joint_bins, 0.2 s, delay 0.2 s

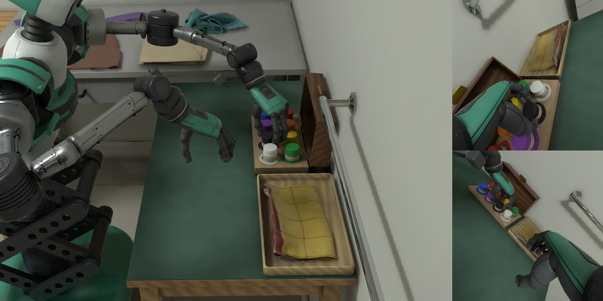R joints 106 80 -74 126 -101 71 -147, 506 -251 163, 0 0 -100, 97 25 0, 63, tips 15 8 124, 21 86 125, 4 86 125, -13 87 122, -27 89 109. L joints 97 21 -79 74 76 -54 6, 665 -30 63, 4 -4 -100, -69 73 -5, 43, tips 15 -18 125, 24 -75 125, 6 -76 125, -10 -40 66, -21 -39 59. Torso joints 132. Base. Camera 560 -1279 898, -1 82 -58, 100 -1 -2

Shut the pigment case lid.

128 128 128 128 128 128 128 167 128 128 128 128 128 128 128 128 128 128 128 128 128 128 128 131 128 131 128 130 123 128 117 128 128 128 128 128 128 128 128 128 128 128 128 128 128 128 128 128 128 128
